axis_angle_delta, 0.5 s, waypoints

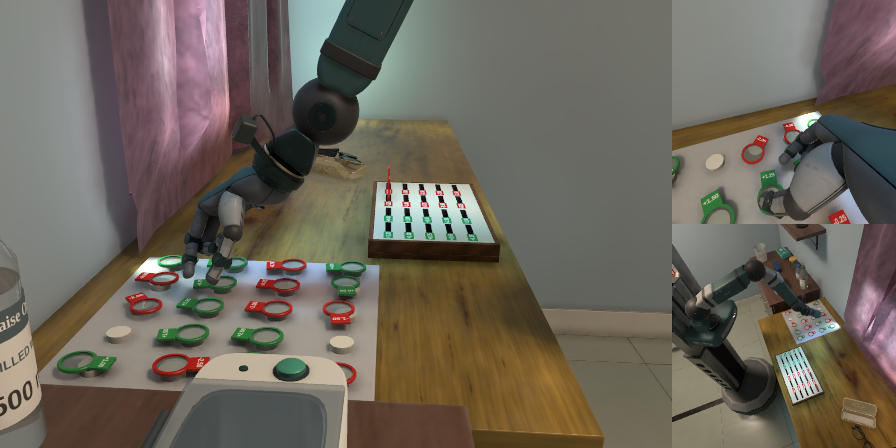R 610 363 57, -4 57 -82, 96 -22 -19, 25, tips 15 19 124, 16 75 126, 6 43 74. Base. Camera 85 833 354, 54 -77 -33, -82 -58 0

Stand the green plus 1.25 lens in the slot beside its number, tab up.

position: -0.3 0.7 -2.9; rotation: -0.74 -0.04 -0.68 0.2; thumb: 0.0 0.0 0.0; index: 0.0 0.0 0.0; middle: 0.0 0.0 0.0
base: 0.0 0.0 0.0
